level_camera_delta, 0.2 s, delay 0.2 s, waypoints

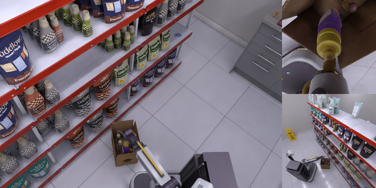R 73 1969 807, 0 100 1, 31 0 95, 0. Camera 2390, 8 83 55, 99 -10 0

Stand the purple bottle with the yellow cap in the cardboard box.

R500602500500503499500
